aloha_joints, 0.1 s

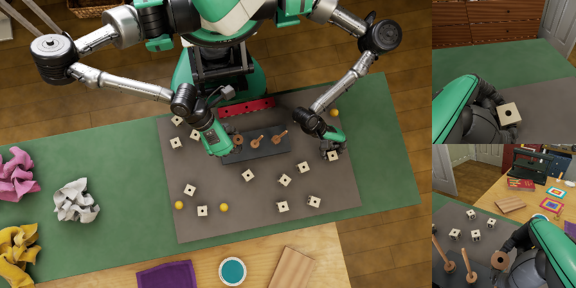R joints 150 54 -111 124 -86 50 -100, 491 -35 1025, -3 50 -87, 100 9 1, 14, tips 16 25 124, 16 63 126, 7 45 62, -10 43 56, -22 42 51. L joints 93 58 -87 117 -146 106 -19, 574 296 827, 60 3 -80, 7 -100 1, 19, tips 15 -22 124, 15 -69 126, 6 -44 74, -10 -40 66, -21 -39 60. Torso joints 139. Base. Camera 602 -119 1865, -13 3 -99, 19 98 0
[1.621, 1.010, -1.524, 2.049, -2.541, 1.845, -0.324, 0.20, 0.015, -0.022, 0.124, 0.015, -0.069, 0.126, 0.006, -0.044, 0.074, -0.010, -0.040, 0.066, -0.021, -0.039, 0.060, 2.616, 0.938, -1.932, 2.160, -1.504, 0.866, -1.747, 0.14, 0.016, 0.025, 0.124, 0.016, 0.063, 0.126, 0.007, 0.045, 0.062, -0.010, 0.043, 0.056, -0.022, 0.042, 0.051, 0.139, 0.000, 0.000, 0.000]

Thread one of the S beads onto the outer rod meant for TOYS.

[1.621, 1.011, -1.524, 2.049, -2.541, 1.845, -0.325, 0.02, 0.015, -0.027, 0.124, 0.015, -0.063, 0.126, 0.006, -0.044, 0.074, -0.010, -0.040, 0.066, -0.021, -0.039, 0.060, 2.604, 0.941, -1.941, 2.169, -1.526, 0.855, -1.735, 0.00, 0.017, 0.037, 0.121, 0.017, 0.051, 0.122, 0.007, 0.045, 0.062, -0.010, 0.043, 0.056, -0.022, 0.042, 0.051, 0.139, 0.000, 0.000, 0.000]
